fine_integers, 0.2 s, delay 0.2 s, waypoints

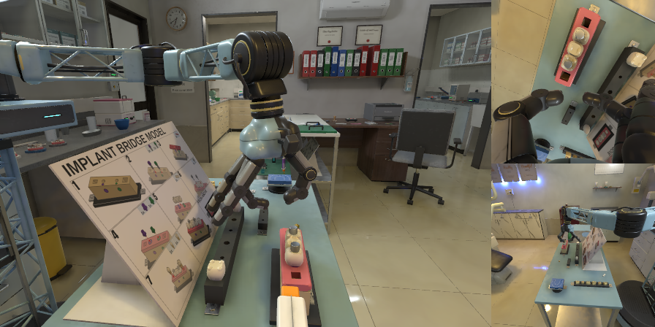R 863 -2 993, 12 0 -99, -88 -46 -10, 31, tips 0 -28 158, 30 122 159, 0 26 160, -30 125 157. Camera 917 -481 1224, -23 93 -29, 97 23 -1
86255,-161,99274,-26274,16043,-1583,3097,0,-2817,15770,3034,12214,15936,0,2610,15999,-3034,12470,15681

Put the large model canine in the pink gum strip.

83610,2288,99274,-29795,7812,-2890,3094,0,-2814,15784,3034,12514,15636,0,2622,15990,-3034,12435,15767
